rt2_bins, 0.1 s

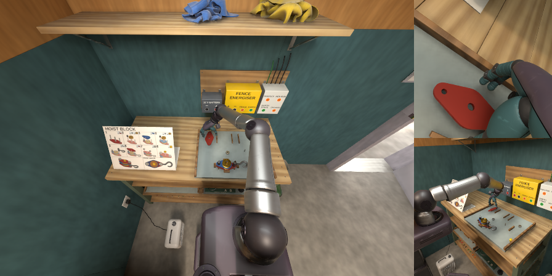R 691 154 74, -1 -20 -98, 3 98 -20, 80, tips 15 -1 124, 24 94 125, 6 94 126, -10 40 66, -21 39 59. Base. Camera 21 157 863, 63 2 -78, 3 -100 0

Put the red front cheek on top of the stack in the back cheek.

0 128 128 128 128 128 128 42 128 128 128 128 128 128 128 128 128 128 128 128 128 128 128 128 128 128
